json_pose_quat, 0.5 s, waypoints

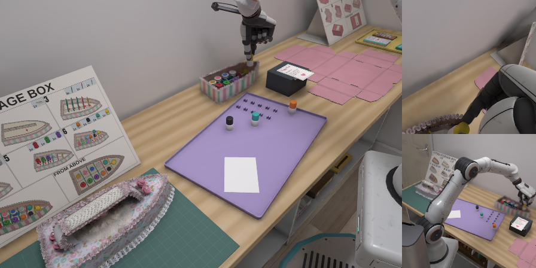R 612 -488 115, 0 -4 -100, -7 -100 4, 6, tips 22 46 176, 23 85 178, 9 64 89, -15 60 80, -31 60 72. Base. Camera 327 534 570, 36 -68 -64, -90 -42 -5
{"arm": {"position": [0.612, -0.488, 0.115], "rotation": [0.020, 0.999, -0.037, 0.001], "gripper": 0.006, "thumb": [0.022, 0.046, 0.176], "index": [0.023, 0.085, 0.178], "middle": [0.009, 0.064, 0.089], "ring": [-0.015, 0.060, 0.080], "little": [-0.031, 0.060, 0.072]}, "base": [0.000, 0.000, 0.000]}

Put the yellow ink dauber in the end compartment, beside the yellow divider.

{"arm": {"position": [0.609, -0.487, 0.099], "rotation": [0.021, 1.000, 0.002, 0.004], "gripper": 0.000, "thumb": [0.022, 0.055, 0.174], "index": [0.024, 0.077, 0.176], "little": [-0.030, 0.059, 0.073]}}
